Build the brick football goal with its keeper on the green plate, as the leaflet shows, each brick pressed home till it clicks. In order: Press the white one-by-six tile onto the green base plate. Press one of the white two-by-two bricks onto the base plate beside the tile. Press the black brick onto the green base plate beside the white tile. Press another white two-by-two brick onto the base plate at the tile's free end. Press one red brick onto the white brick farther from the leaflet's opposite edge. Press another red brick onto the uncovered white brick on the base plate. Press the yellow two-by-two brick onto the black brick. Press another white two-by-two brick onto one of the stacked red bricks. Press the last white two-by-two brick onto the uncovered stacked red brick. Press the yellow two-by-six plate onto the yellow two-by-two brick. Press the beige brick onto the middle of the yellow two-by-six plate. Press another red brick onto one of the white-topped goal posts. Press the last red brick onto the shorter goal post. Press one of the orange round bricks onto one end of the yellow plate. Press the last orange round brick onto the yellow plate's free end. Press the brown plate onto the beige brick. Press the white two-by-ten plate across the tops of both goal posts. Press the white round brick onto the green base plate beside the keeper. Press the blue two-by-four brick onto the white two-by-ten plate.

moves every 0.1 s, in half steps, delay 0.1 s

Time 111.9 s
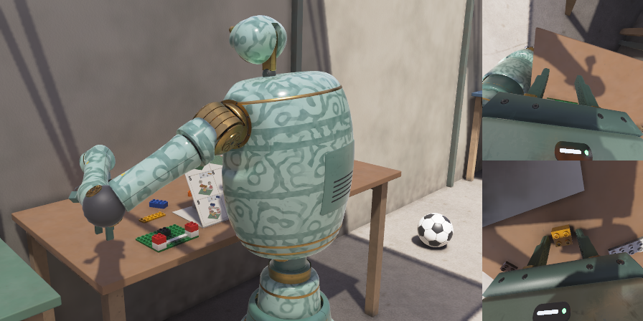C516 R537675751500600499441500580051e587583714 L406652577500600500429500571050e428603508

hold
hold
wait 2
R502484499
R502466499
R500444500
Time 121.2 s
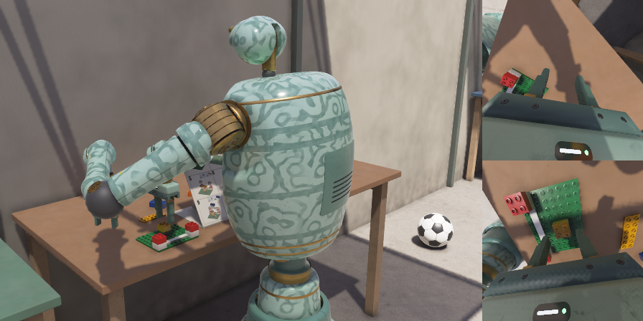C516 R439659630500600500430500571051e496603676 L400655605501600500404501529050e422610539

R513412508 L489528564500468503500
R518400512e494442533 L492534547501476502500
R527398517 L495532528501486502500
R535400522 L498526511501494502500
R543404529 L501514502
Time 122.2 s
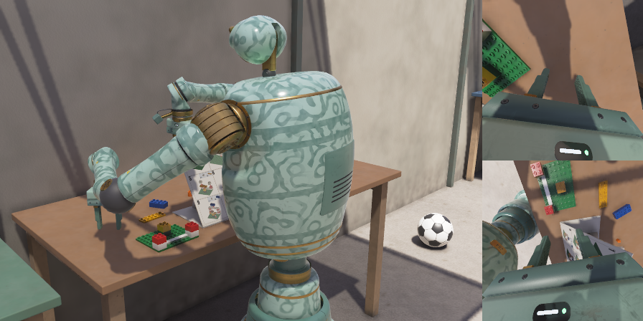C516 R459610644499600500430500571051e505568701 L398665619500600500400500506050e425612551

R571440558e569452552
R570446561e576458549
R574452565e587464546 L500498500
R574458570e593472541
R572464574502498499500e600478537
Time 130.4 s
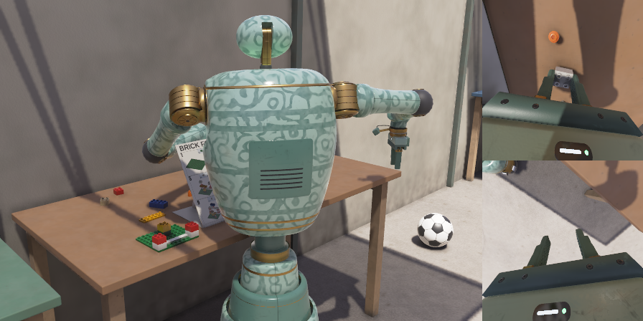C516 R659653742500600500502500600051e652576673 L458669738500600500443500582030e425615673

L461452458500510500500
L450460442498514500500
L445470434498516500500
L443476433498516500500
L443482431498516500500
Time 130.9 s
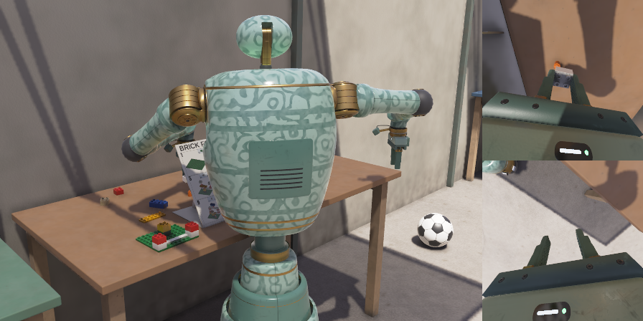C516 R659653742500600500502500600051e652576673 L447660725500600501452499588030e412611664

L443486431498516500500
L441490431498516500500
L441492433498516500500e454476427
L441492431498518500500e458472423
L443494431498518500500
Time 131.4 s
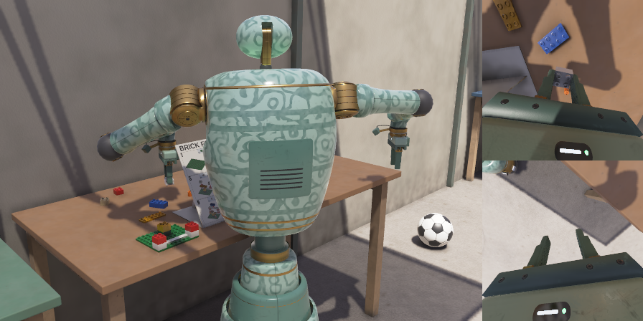C516 R659653742500600500502500600051e653576673 L429656705500600500468500595030e394603641

L443496433500516500500
L442496435500516500500
L452496443498514500500
L460496454498510500500
L472496468500508500500
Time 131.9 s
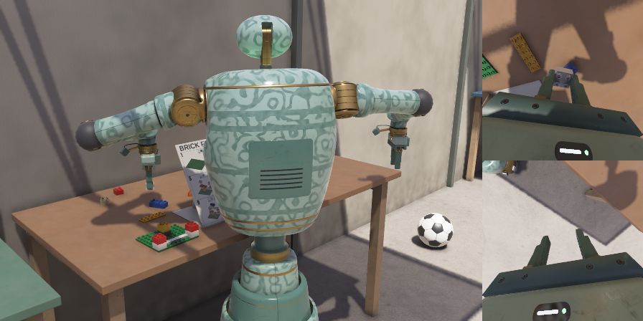C516 R659652741500600500502500600051e652576673 L415655689500600500481500598030e386588624

L483496479
L491496491500502500500
L498498498
hold
hold
B499499503
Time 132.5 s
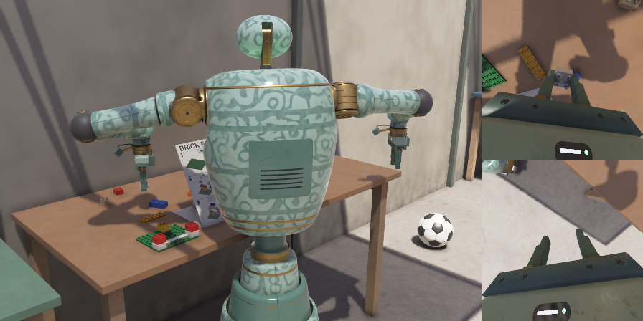C516 R659653742500600500502500600051e652576673 L413655687500600500484500599030e385583621

B496494512
B493488526
B490482539
B487476550
B484471559
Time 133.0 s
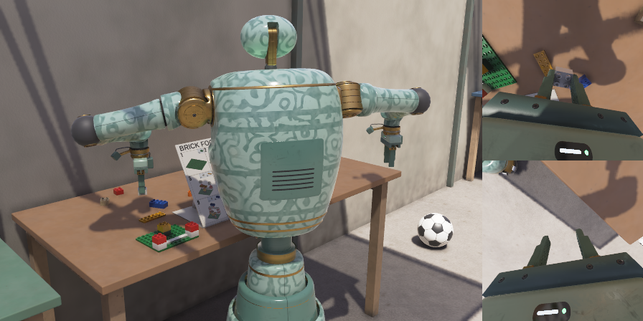C516 R652652753500600500491500600051e653576684 L413655670500600500473500596030e394583602

B482468567
B481466571
B481465573
B482465572
B483467569
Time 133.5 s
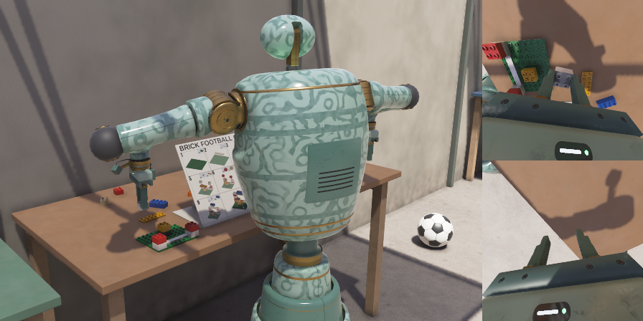C516 R631652776500600500464500593051e651576710 L423655633500600500448500585030e422583562

B484470563
B485474555
B488479544
B491485532
B494491519
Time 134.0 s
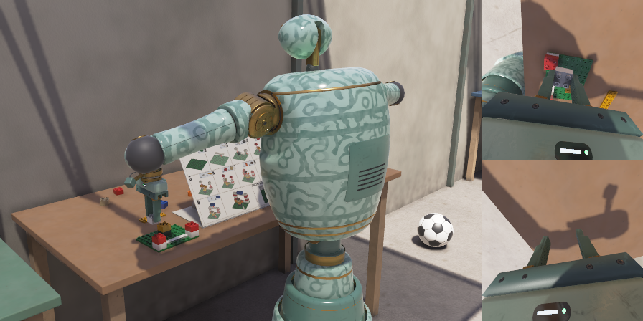C516 R612653789500600500447500585051e644576728 L436655609500600500432500574030e449583539

B498497507
hold
hold
hold
hold
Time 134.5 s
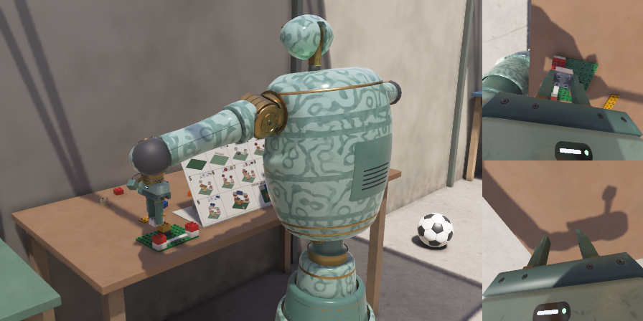C516 R611652790500600500446500584051e644576729 L437655607500600500432500573030e450583538

L504508496
L507520493500498500500
L508522494
L507520495500498500500
L503514497
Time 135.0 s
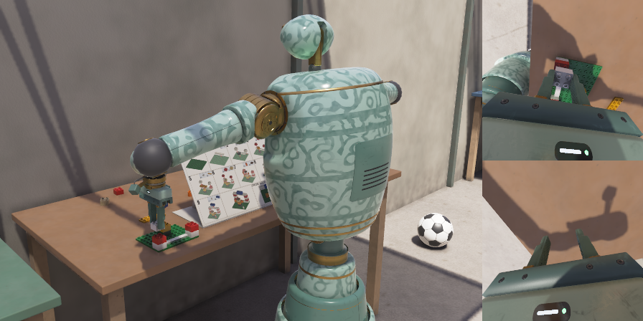C516 R611652790500600500446500584051e644576729 L438659606500600500431500572030e451584537

L501508499
L501504499
L500502500
hold
hold
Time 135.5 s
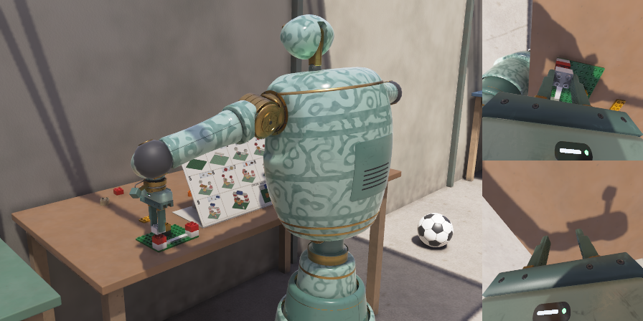C516 R611652790500600500446500584051e644576729 L438661606500600500430500572030e451585537

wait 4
L503502497500498500500
L504506496
L503508497
L500506500
L500506500
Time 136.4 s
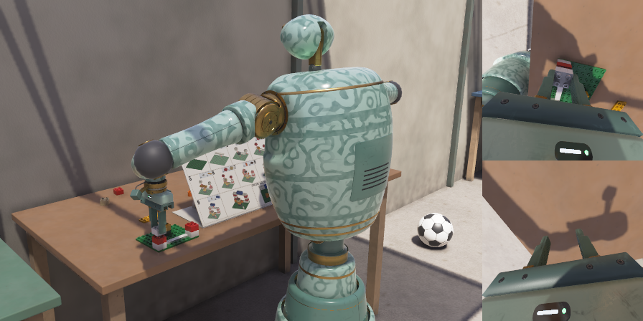C516 R611652790500600500446500584051e644576729 L439662605500600500430500571030e451585537

L500508500
L501514499
L501516499
L501514499
hold
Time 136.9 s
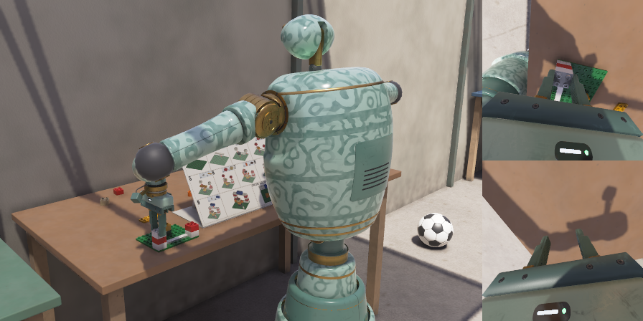C516 R611653790500600500446500584051e644576729 L439664606500600500430500571030e451587538

hold
R484500497 L501504499
R467502492500498500500 L501498499500500500520
R448502486500496500500
R437504481500494500500 L500494500
R419506476500492500500 L500482500
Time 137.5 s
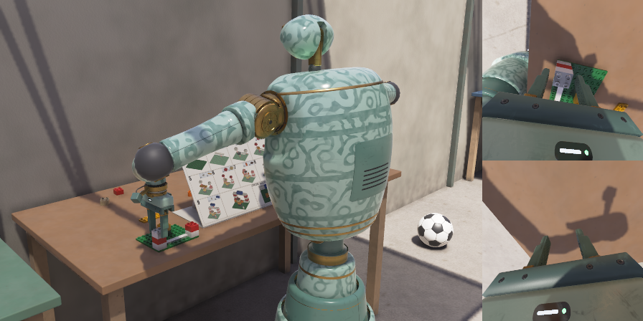C516 R602653788500600500444500583051e640577731 L439664606500600500430500571050e451587537

R407506475500492500500 L500466503
R402510474500492500500 L501456520
R405516474500492500500 L502452542
R407522475499492501500 L501466571
R411530477499494501500 L502482593
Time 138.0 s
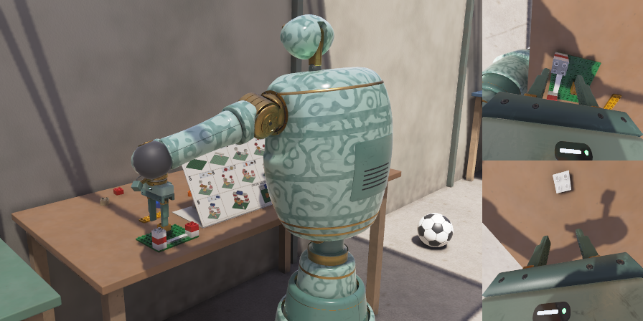C516 R577656781500600500438500579051e627582736 L439654612499600500430500571050e449591543

R428536478500496500500e447518511 L504492592
R450538484500496500500e455516508 L503496575
R473532492 L503498551
R488526495 L503498532
R496514499501498501500 L501498517
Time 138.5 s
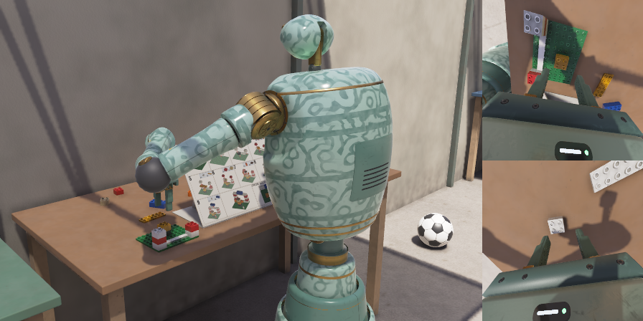C516 R562666777501600500436501576051e617587738 L440652632500600500430500571050e446602561

R500506500
hold
hold
hold
R499504489500506500500
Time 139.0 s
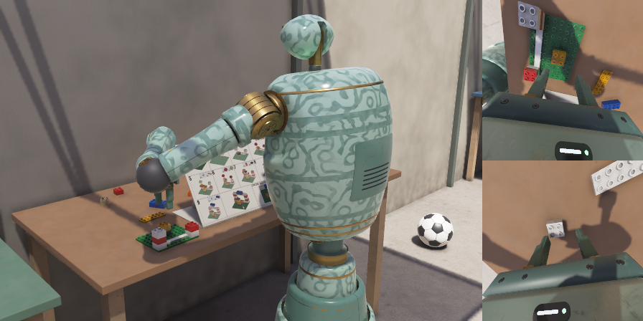C516 R562667777500600500435500576051e617587738 L440652634500600500430500571050e446603561

R500510479500510500500
R503514479500510500500
R502514483499508501500
R501520490499506501500
R501526496
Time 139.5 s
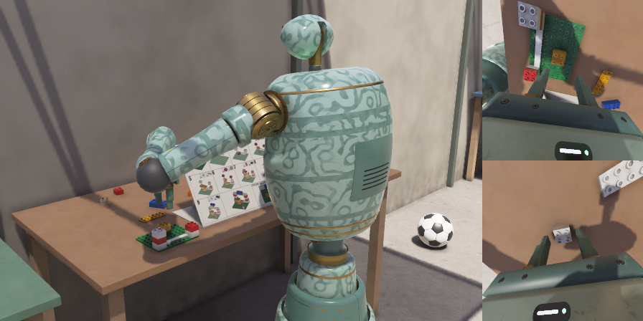C516 R562672773499600500441500581051e618589737 L440652634500600500430500571050e446603561

R501522499
R500512500
R500504500
hold
hold
R500500500500500500471
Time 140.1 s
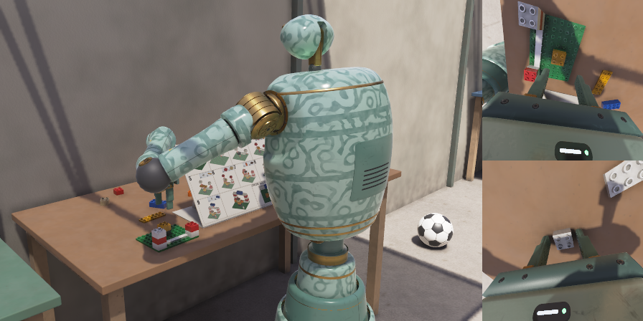C516 R562675773500600500441500581051e617590737 L440652634500600500430500571050e446603561

hold
hold
hold
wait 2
R501484499
R500466497
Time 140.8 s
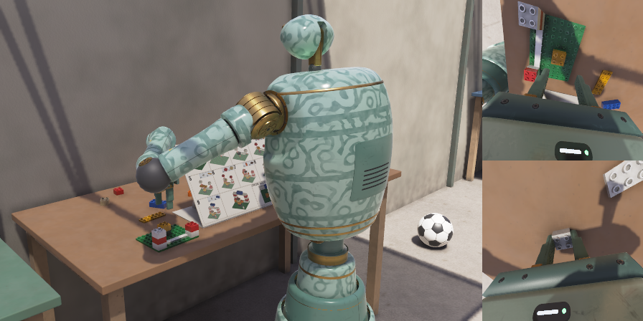C516 R562675773500600500441500581031e617590737 L440652634500600500430500571050e446603561

R501446490
R503434479
R505430459500498500500
R505430437499496499500
R504440418499496499500
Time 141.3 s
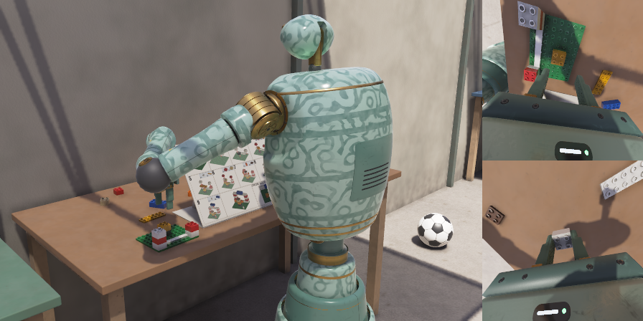C516 R562659766499600501441499580031e624584737 L440652634500600500430500571050e446603561

R502454408499496499500
R498466404499496499500
R493474400499496499500
R487484397497496500500
R482488398497496500500e483496507
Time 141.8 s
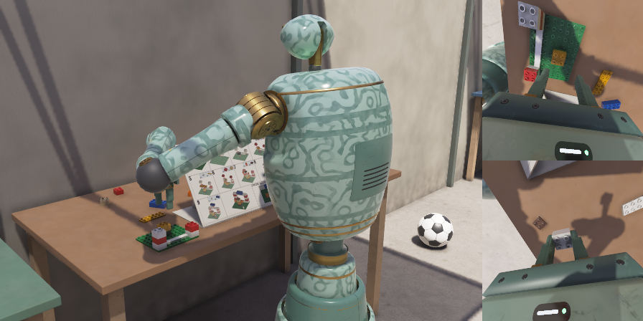C516 R561648738500600501437499578031e632578735 L440652633500600500430500571050e446603561

R475492399499496499500
R469496403499496499500
R463500403497496500500
R458502406499494501500
R452506409
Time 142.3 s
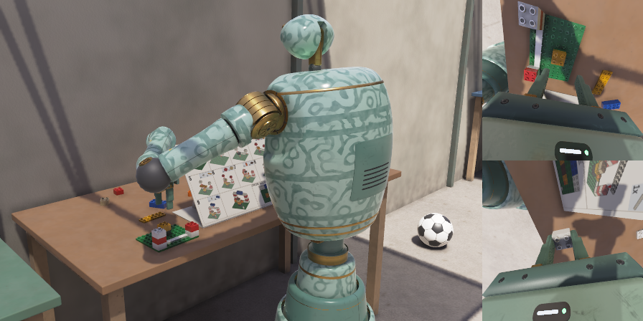C516 R552648711500600500434500575031e617581739 L440652634500600500430500571050e446602561

R448508414500496500500
R443510417499494499500
R437512420
R435514423499496501500
R431514427
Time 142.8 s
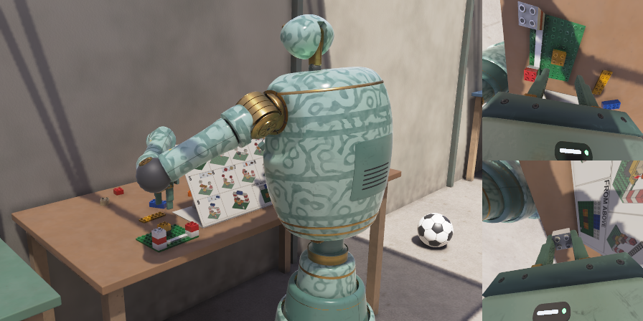C516 R535651689501600500431500573031e587587738 L439652634500600500430500571050e446602561

R427516432499496501500
R427520437499496501500
R436520448499496501500
R447518460
R462516474
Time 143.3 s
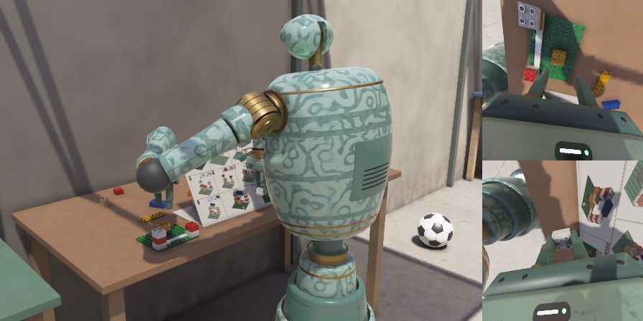C516 R518656674501600500429501570031e567591729 L439652633500600500430500571050e446602561

R478512486
R491506495
hold
R500500500
hold
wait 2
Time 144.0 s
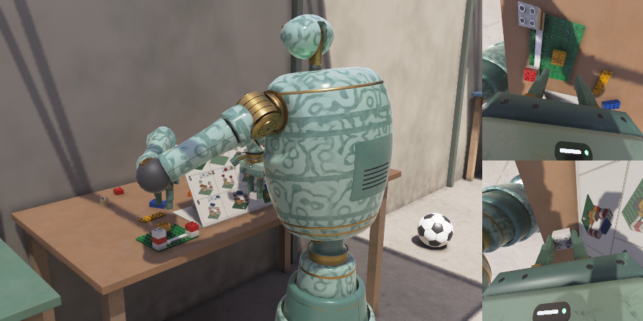C516 R514658671500600499429500570031e561593725 L439652633500600500430500571050e446602561

B500502499
B499508496
B498516492
B498525489
B497532485
B497538482
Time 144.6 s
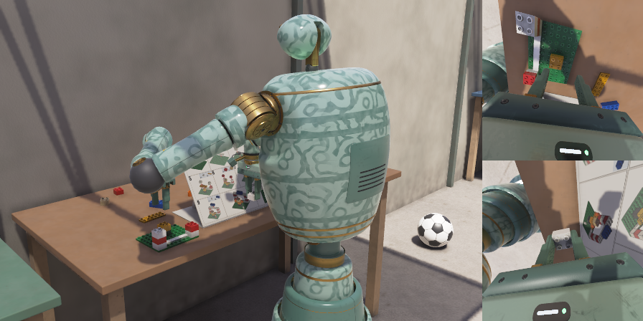C516 R510658666500600499431500572031e558593717 L435652631500600500432500573050e437602558

B496543480
B496547478
B496548477
B496548477
B496547478
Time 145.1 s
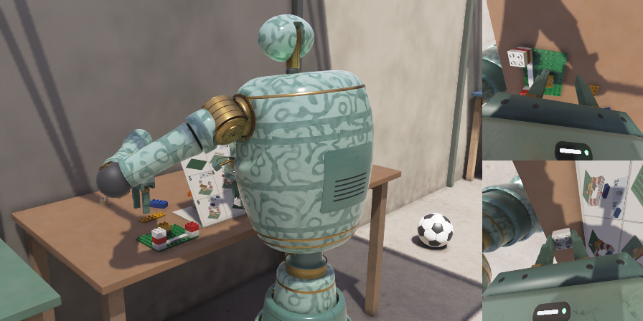C516 R497658653500600499437500578031e549593699 L419652624500600500438500578050e416602551

B496544480
B497539482
B497533485
R502500501500498500500 B497526488
B498518491
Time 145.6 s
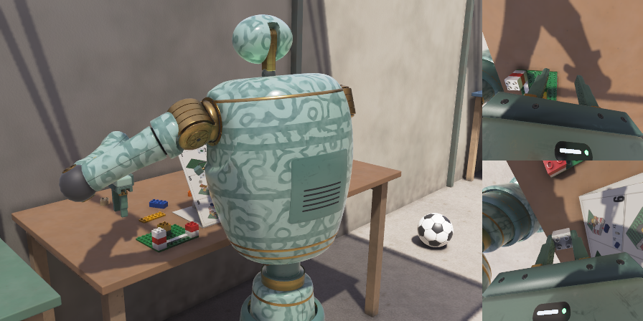C516 R485658642500600500443500582031e541593686 L406653618500600500444500583050e398602546

B499509495
hold
hold
hold
hold
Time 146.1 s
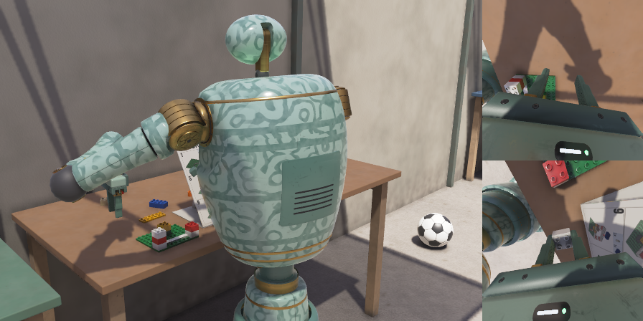C516 R484658641500600500443500582031e540593684 L404652618500600500445500583050e396602546

R490498494500498500500
R478494487500494500500
R464492478500492500500
R451492473500490500500
R441492467502488501500
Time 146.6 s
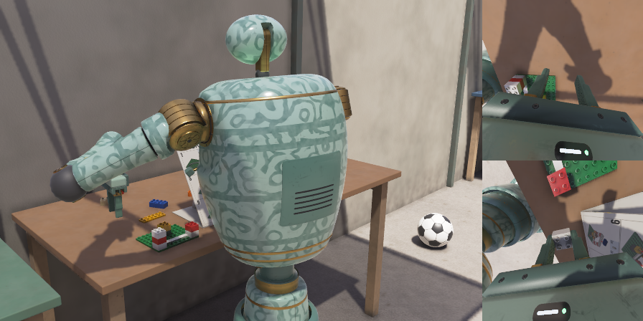C516 R479657638500600499440501580031e535593682 L404652618500600500445500583050e396602546

R435494464502486501500
R442498465499488502500
R452504471499490502500
R468512483501492503500
R485518491
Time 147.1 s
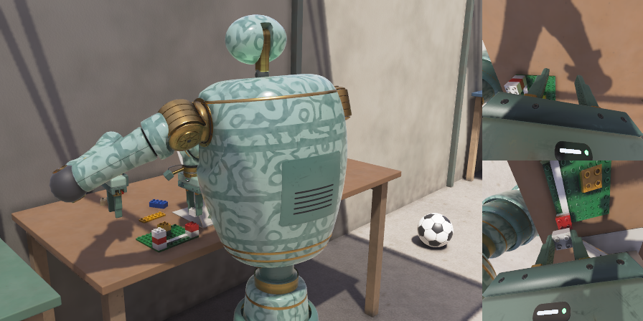C516 R463657629501600500431501573031e521593672 L404652618500600500445500583050e396602546

R495514497
R498508499500500500500
R501506498
hold
hold
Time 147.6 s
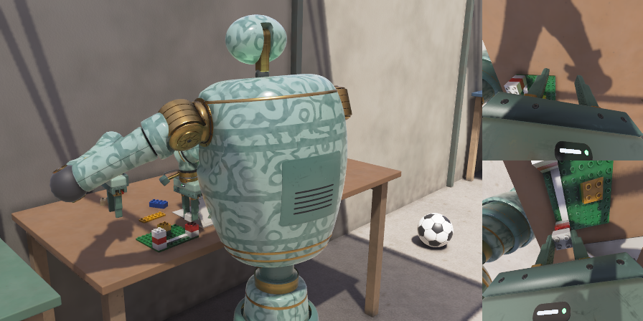C516 R461660628500600500430500571031e519596669 L404652618500600500445500583050e396602546

hold
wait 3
R501504503
R501508505
R501508503
R500508500
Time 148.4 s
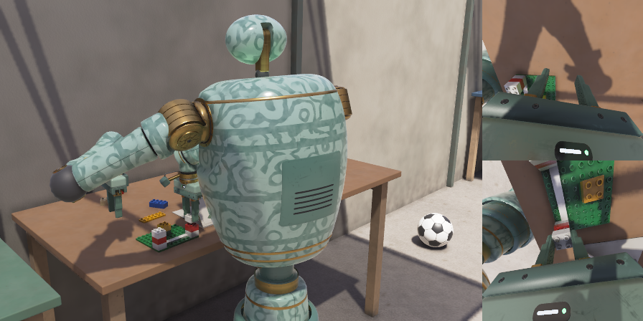C516 R461662629500600500430500572031e520597669 L404652618500600500445500583050e396602546

R501508498
R501508498
R500512500
R500514500
R503512499
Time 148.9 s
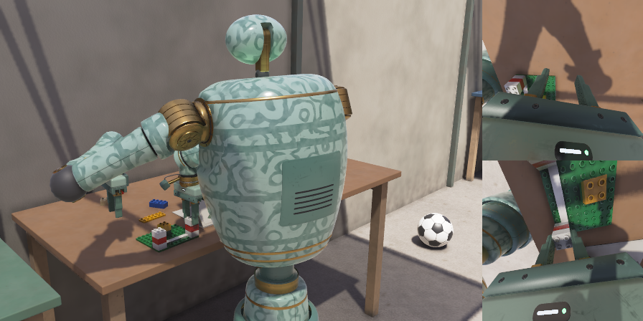C516 R461664629500600500430500571031e520598668 L404652618500600500445500583050e397602546

hold
hold
hold
R503502499 L506500513500498500500
R502498501500500500519 L511502528500496500500
L517502542500494500500
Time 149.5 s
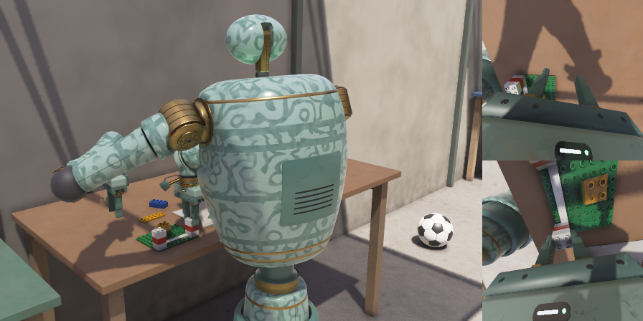C516 R461665629500600500430500571031e520598669 L405653620500600500444500583050e397604549

R500494500 L523502556500492500500
R501482498 L528502570500490500500
R503468502e500486507 L532504580502490501500
R520458514 L534504583502490501500
R538456530 L534506583500488500500
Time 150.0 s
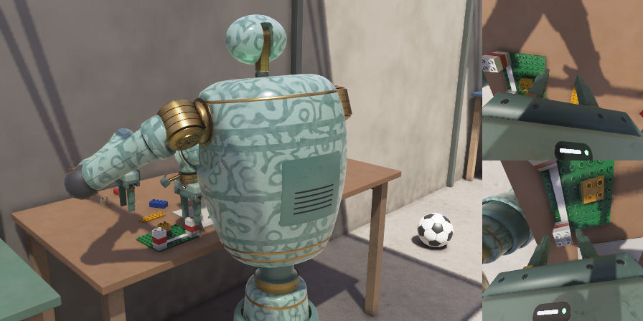C516 R462660629500600500430500571050e521595671 L412654638500600500437500578050e401608569

R557464548 L534510583500488500500
R574474560 L534516583502488501500
R581480567 L532522582502488501500e549516574
R581486567 L531528577502490501500
R582488565 L525534559502492501500
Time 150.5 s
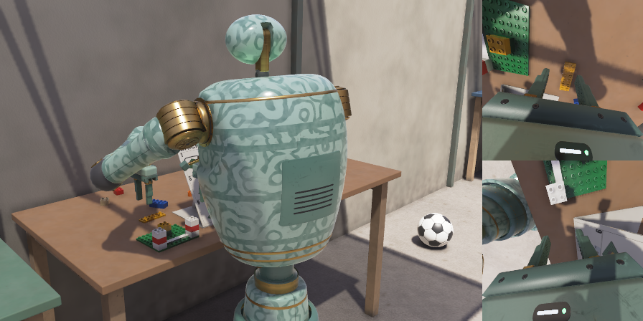C516 R479652644499600500430499571050e541589686 L421658661500600499429501570050e413611591

R584490566e602492533 L517536542503494499500
R584492566e605494523 L509532524
R584494566e607492515 L506524510502498501500
R583494568 L502514501
R583496568 L500508500
